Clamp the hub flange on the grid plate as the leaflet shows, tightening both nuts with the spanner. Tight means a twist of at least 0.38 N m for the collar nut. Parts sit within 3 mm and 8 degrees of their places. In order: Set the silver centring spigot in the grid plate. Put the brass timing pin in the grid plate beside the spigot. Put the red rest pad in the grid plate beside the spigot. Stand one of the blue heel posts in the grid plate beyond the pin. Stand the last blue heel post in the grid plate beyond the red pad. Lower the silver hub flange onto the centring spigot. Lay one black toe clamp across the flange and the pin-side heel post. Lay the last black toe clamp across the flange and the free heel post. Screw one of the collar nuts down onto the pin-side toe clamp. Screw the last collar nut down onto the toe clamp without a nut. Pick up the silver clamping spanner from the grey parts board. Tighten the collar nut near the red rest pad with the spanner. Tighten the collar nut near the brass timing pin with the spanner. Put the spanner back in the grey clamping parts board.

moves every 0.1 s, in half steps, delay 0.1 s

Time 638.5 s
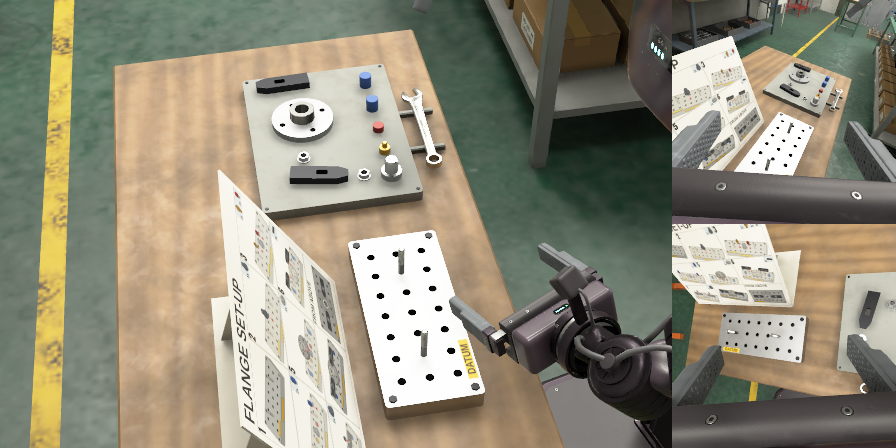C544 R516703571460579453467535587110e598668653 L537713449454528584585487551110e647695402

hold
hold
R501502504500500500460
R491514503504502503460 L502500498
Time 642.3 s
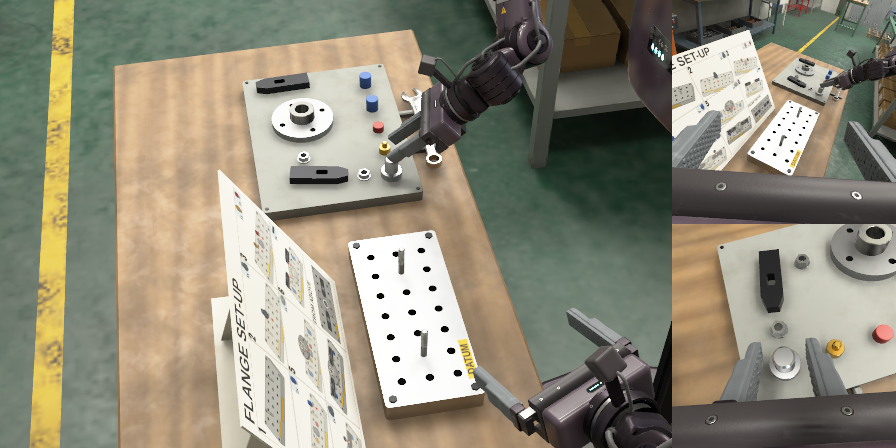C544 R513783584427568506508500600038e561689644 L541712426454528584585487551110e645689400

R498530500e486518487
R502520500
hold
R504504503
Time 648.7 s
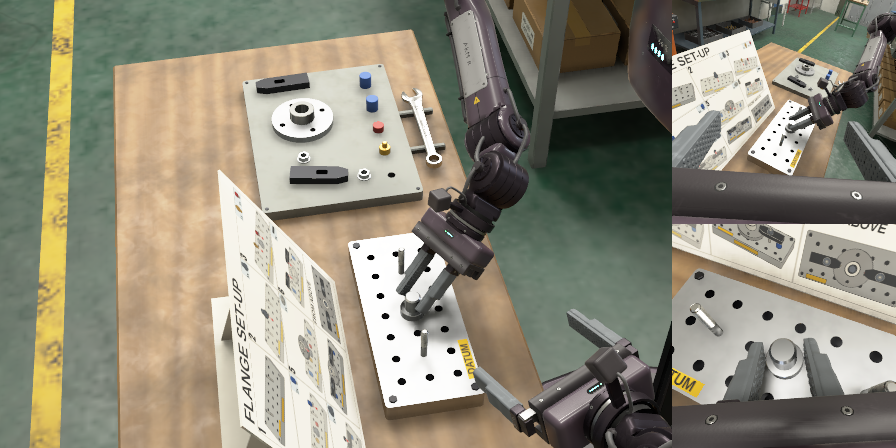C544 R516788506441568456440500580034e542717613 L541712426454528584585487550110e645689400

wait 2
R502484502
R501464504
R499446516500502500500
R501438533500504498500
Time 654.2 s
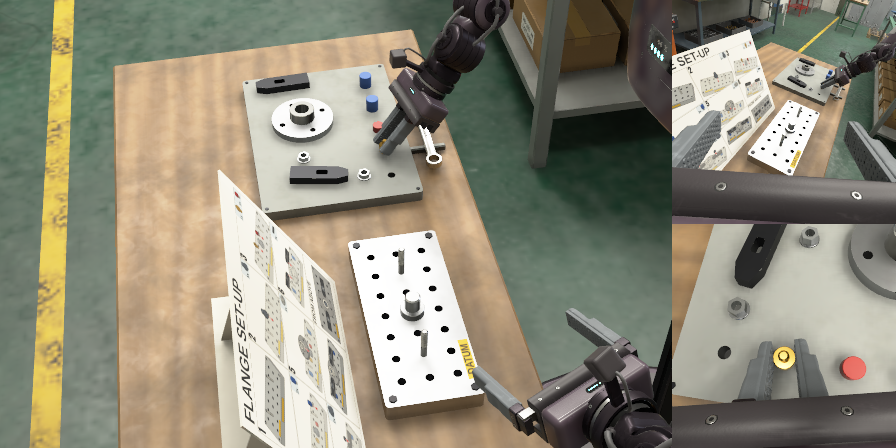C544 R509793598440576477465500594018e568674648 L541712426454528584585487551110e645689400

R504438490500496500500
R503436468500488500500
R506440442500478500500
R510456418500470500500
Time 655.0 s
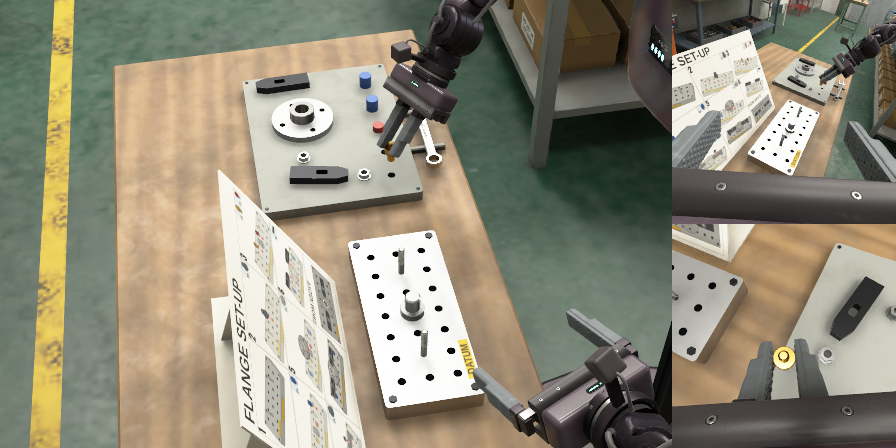C544 R511774568453577456432500574018e570669649 L541712426454528584585487551110e645689400

R514486391500458500500
R516488391500458500500
R516490393500460500500
R514490393500460500500e441566462
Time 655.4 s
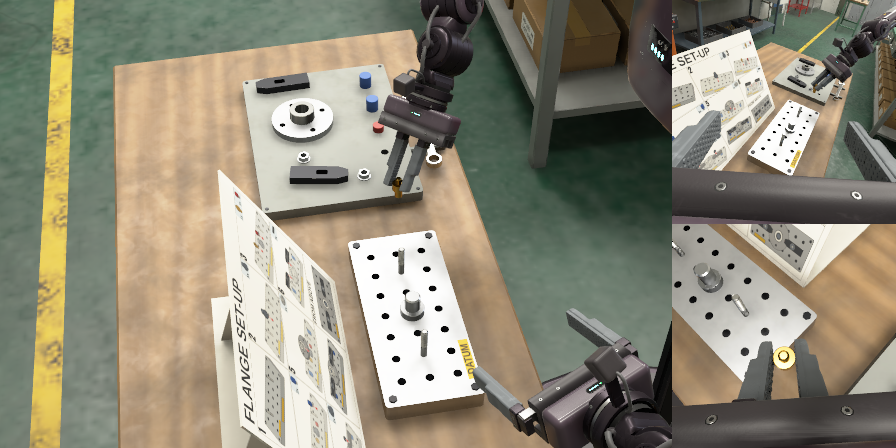C544 R514772547466577445415500552018e564678646 L541712426454528584585487551110e645689400

R516492393500458500500e435560453
R516494393500458500500
R516496395500458500500
R516496395500460500500
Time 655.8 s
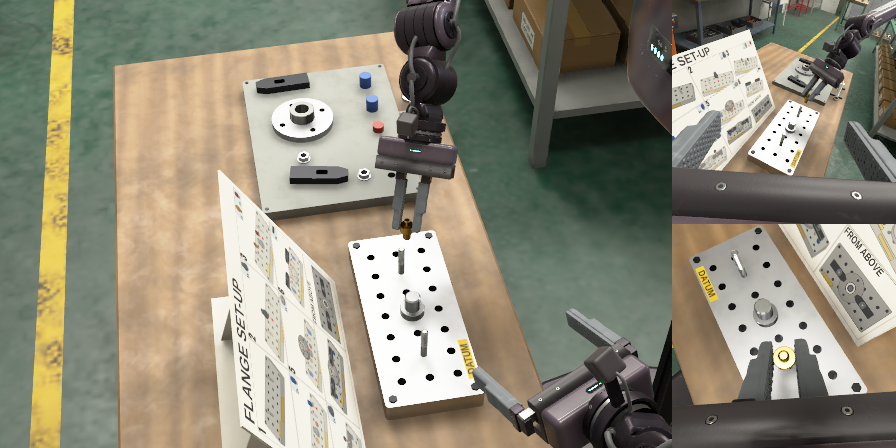C544 R516771523485577438403500523018e550692636 L541712426454528584585487551110e645689400

R515500399500460500500
R515508407500464500500
R513520421500468500500
R509546445500478500500
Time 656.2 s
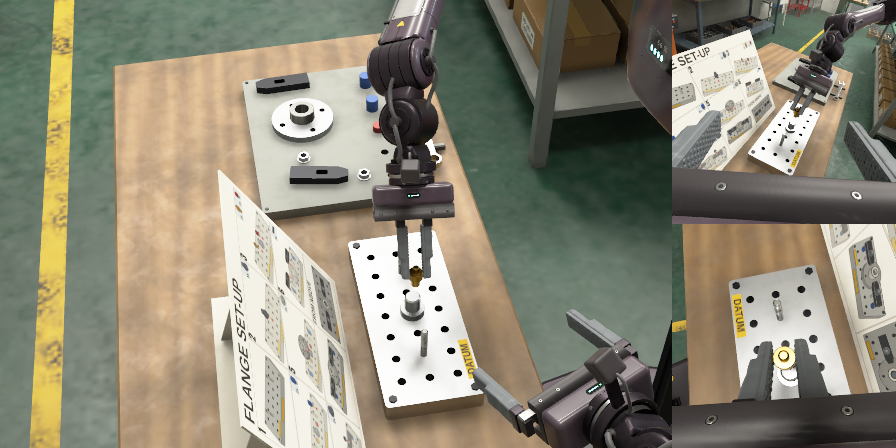C544 R519773499506577436400500491018e534704614 L541712426454528584585487551110e645689400

R505564470498488500500
R504562490498494500500
R502544502
R501522504
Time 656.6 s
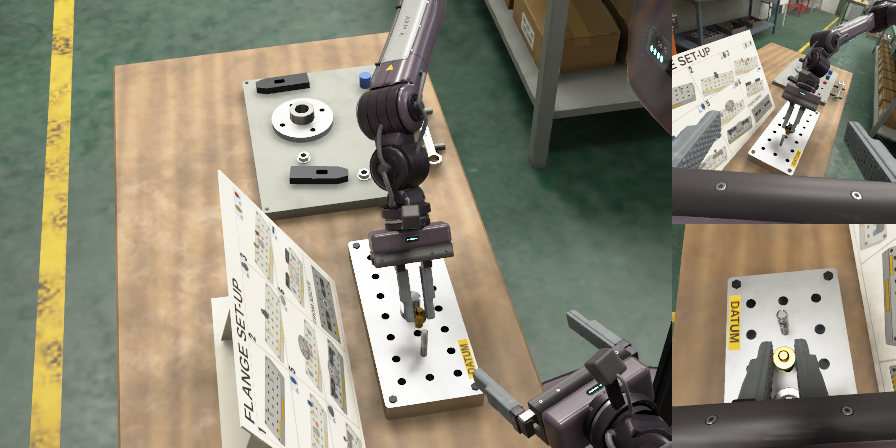C544 R519785494511577437401501484018e533708607 L541712426454528584585487550110e645689400

hold
hold
hold
hold
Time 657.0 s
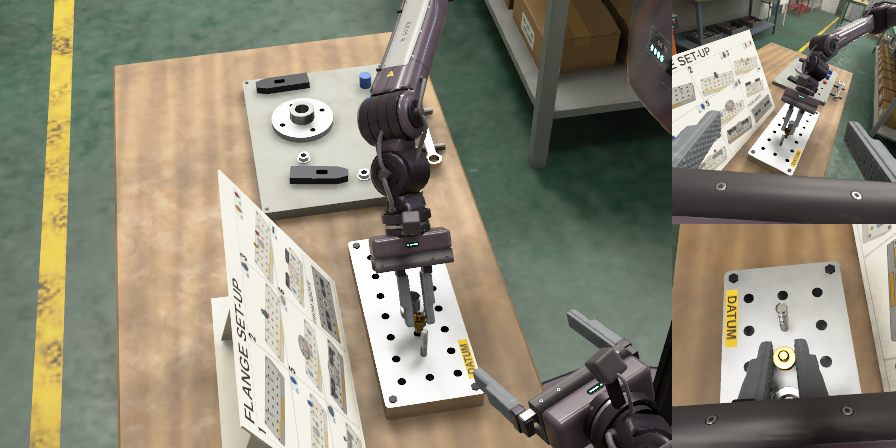C544 R519786494510577437401500485018e534710607 L541712426454528584585487550110e645689400

hold
R501498506
hold
hold
hold
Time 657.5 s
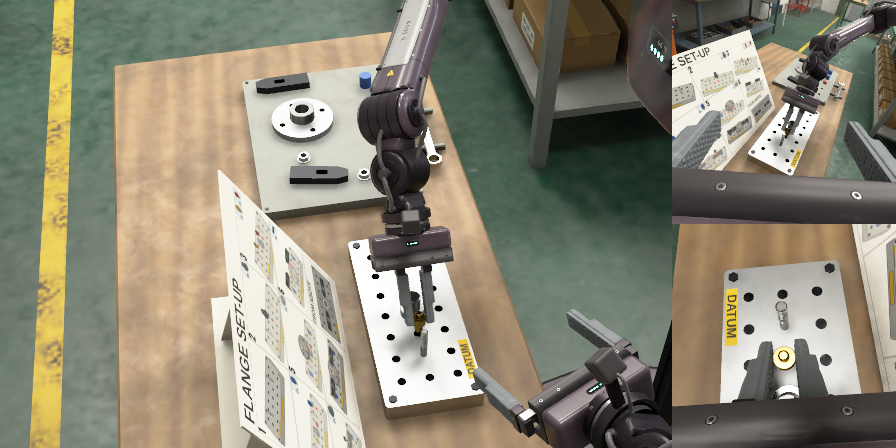C544 R519786494510577436401500485018e534709607 L541712426454528584585487550110e645689400

R500506502
R499512504
R501516504
R502518502
R502520502
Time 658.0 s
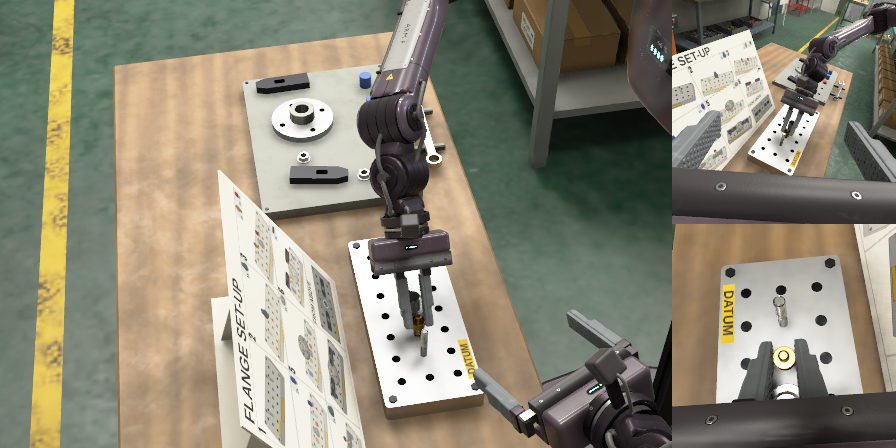C544 R519789494510576436401500485018e534711606 L541712426454528584585487550110e645689400

R502516502
R502508502
hold
R501500504
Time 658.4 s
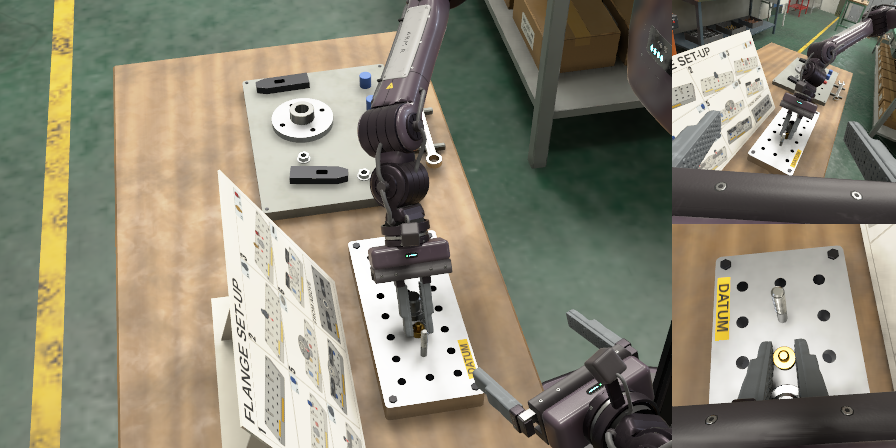C544 R519792494510576436401500485018e534712606 L541712426454528584585487550110e645689400

hold
R501500504500500500511
hold
hold
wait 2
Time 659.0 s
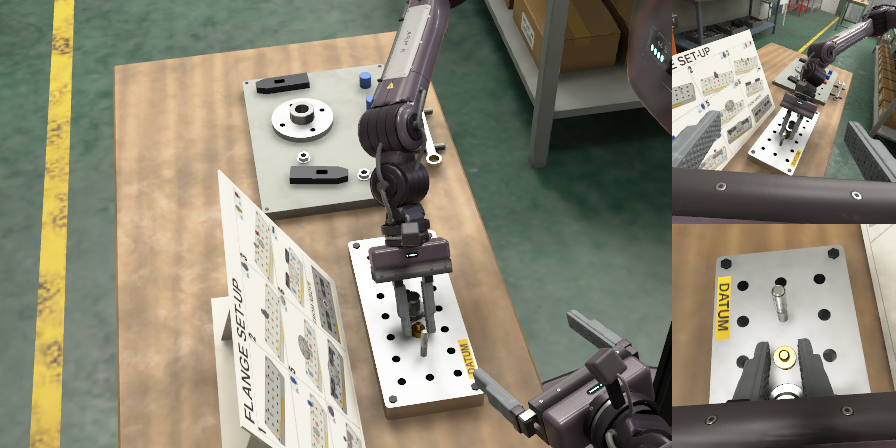C544 R520792495510576436401501484029e534712606 L541712426454528584585487550110e645689400

hold
R500482502
R500462502
R501438508500504502500
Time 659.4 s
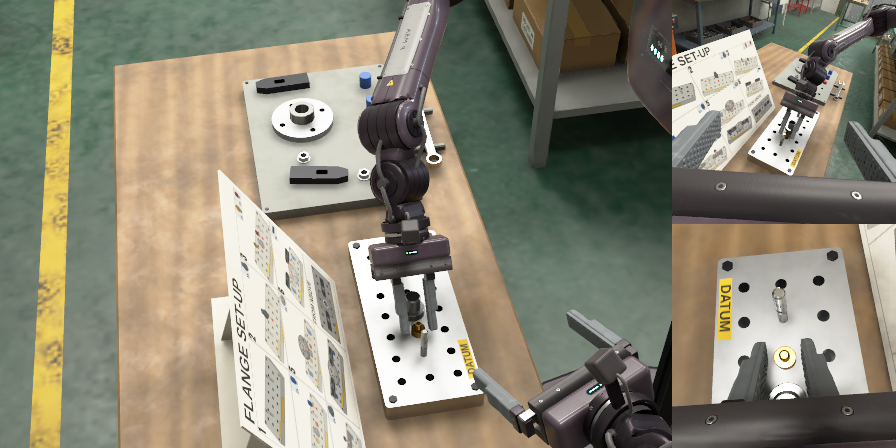C544 R519789495510576436401500485029e534710607 L541712426454528584585487550110e645689400

R501424520500508500504
R499436544498516500500
R493456568496526499500
R491478590496536499500
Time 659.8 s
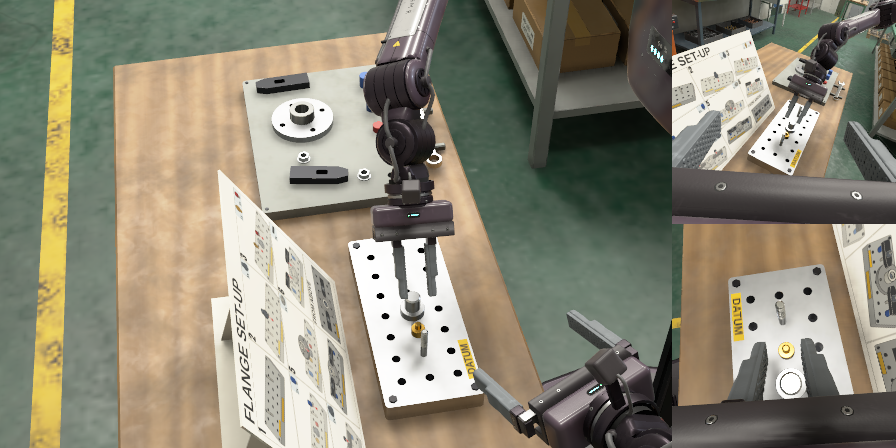C544 R519776501504576435400500494031e535705614 L541712426454528584585487550110e645689400

R489492600496540499500
R490498606496542501500
R488500608496542501500
R488500608496542501500
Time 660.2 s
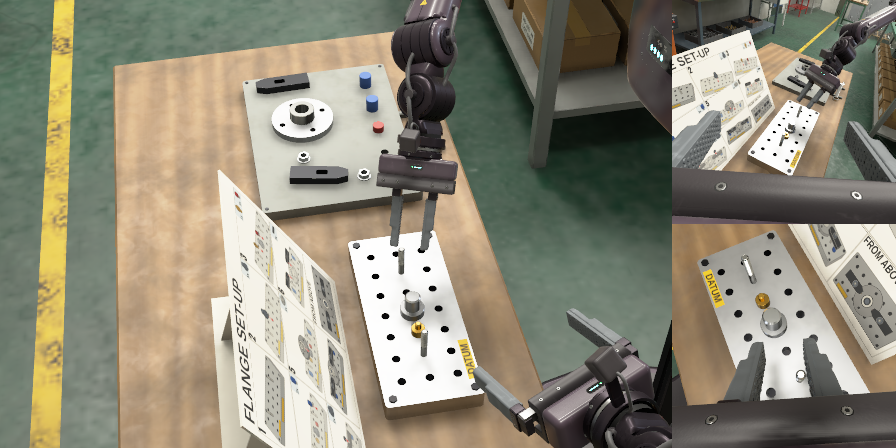C544 R516774526481574436404500529033e552693637 L541712426454528584585487550110e645689400

R488500608496542501500
R490502608496542501500
R490504610496542501500
R490504610495542503500
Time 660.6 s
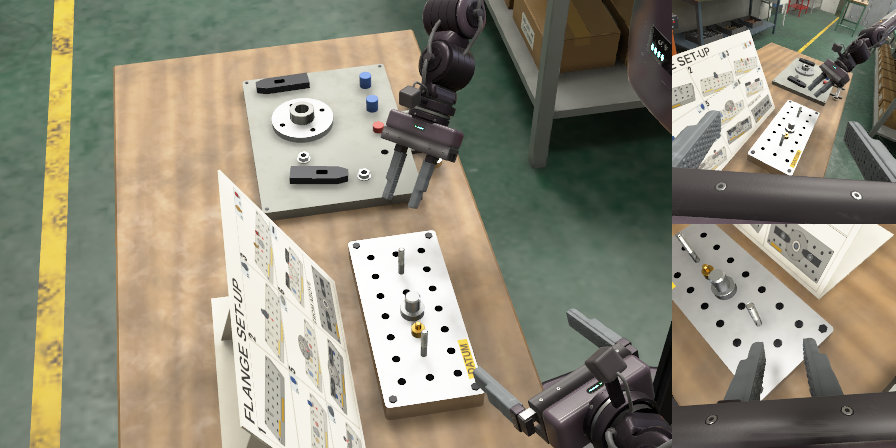C544 R514775550460572443418501558033e564679646 L541712426454528584585487550110e645689400

R490504610497544504500
R490504610497544504500
R489504612497542504500e525466506
R491506614497542504500e523474506
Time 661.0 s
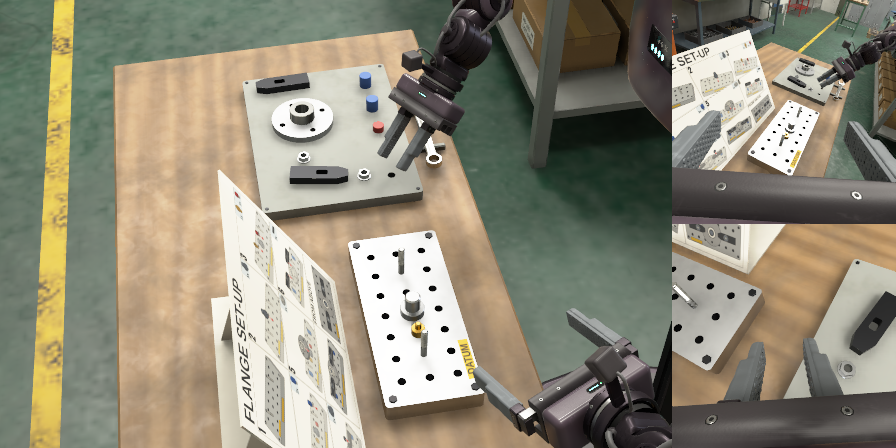C544 R512776575442570458441500581033e570668649 L541712426454528584585487551110e645689400

R491506612497542504500
R493510612499542504500
R494514610499540504500
R493524600499532504500
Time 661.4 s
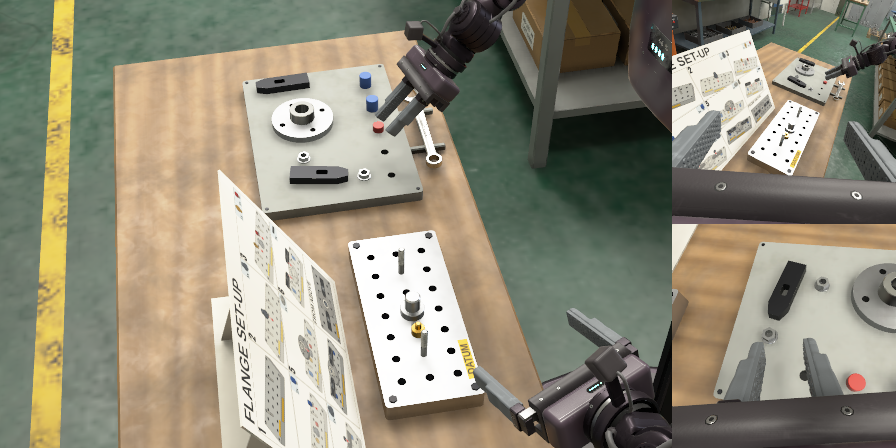C544 R510778599430568477469501595033e573664649 L541712426454528584585487551110e645689400

R496534586500522502500
R498534560
R500528538502504500500
R501514518
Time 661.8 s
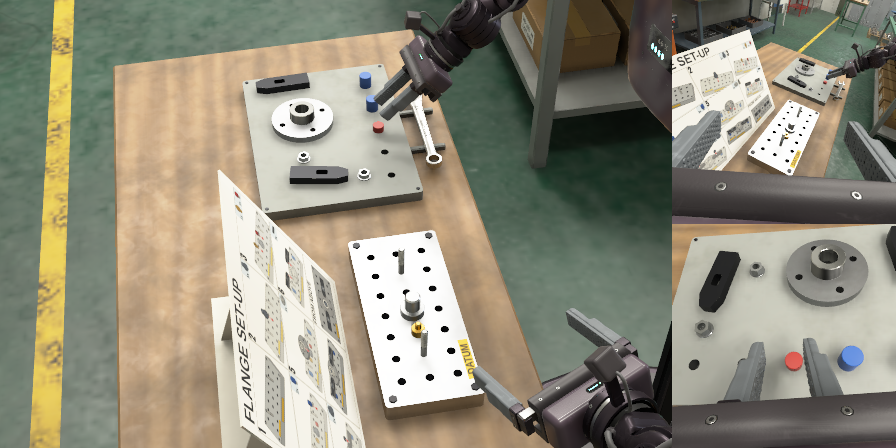C544 R509784613428567484479501598033e571667649 L541712426454528584585487551110e645689400

hold
hold
hold
hold
